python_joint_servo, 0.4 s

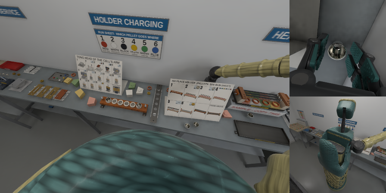R joints 108 36 33 87 -67 -47 -58, 802 -346 892, -2 -1 -100, 100 3 -2, 49. Torso joints 797. Base. Camera 121 16 1636, 57 14 -81, 23 -97 0
arm.servo_j([1.877, 0.632, 0.570, 1.513, -1.168, -0.827, -1.008])
arm.gripper.move(0.049)
torso.move(0.797)
base.move(0.000, 0.000, 0.000)

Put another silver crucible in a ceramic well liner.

arm.servo_j([1.877, 0.633, 0.572, 1.514, -1.171, -0.826, -1.014])
arm.gripper.move(0.030)
